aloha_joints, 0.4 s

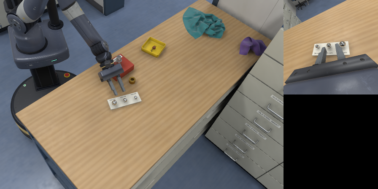R joints -45 45 97 -114 29 -43, 536 332 907, 80 17 -58, 20 -98 0, 32. Torso joints 488. Camera 1183 64 1883, -50 30 -81, 39 92 10
[-0.781, 0.786, 1.700, -1.981, 0.507, -0.751, 0.29, 0.488]

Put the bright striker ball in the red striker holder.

[-0.780, 0.825, 1.652, -1.966, 0.503, -0.769, 0.29, 0.488]
